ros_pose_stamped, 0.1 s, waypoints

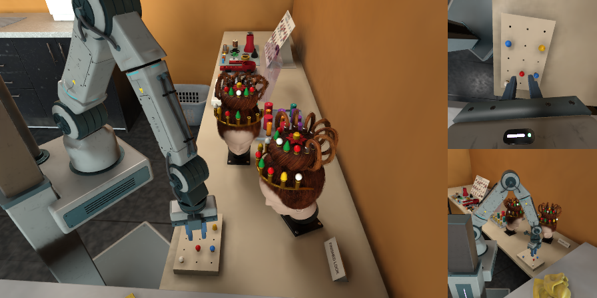R 107 -401 31, 0 1 -100, 78 -63 0, 24. Base. Camera -175 -779 674, 57 55 -61, 68 -74 -2
pose: {position: {x: 0.1072, y: -0.4011, z: 0.0315}, orientation: {x: -0.902, y: -0.432, z: -0.003, w: 0.002}}
gripper: {position: 0.0241}
base: {forward: 0.0000, left: 0.0000, turn_left: 0.000}

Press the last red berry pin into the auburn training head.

pose: {position: {x: 0.1025, y: -0.4029, z: 0.0164}, orientation: {x: -0.900, y: -0.435, z: 0.001, w: -0.001}}
base: {forward: -0.0001, left: 0.0000, turn_left: 0.000}
